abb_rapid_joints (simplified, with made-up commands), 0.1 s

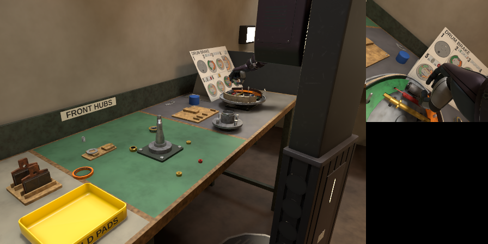R joints 33 76 -63 111 26 -26 57, 470 -293 113, 21 10 -97, 96 17 22, 8, tips 14 25 92, 14 55 95, 6 36 63, -9 33 55, -19 34 48. Torso joints 788. Base. Camera -380 765 412, 72 -59 -36, -64 -77 0
MoveAbsJ [32.9,75.9,-63.0,110.7,25.7,-26.4,57.4], v10, fine, tool0;
g_MoveTo 7.9;
Set_thumb [14.4,25.1,92.1];
Set_index [14.2,54.8,94.8];
Set_middle [5.6,36.4,62.6];
Set_ring [-8.6,33.4,55.1];
Set_little [-18.7,33.7,48.3];
Set_torso [788.5];
Set_base [0.0,0.0,0.0];

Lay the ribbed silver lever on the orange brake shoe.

g_MoveTo 47.4;
Set_thumb [15.4,-5.9,104.1];
Set_index [13.2,85.8,104.8];
Set_middle [5.6,36.5,62.8];
Set_little [-18.5,33.7,48.4];
Set_base [0.0,-0.1,0.0];
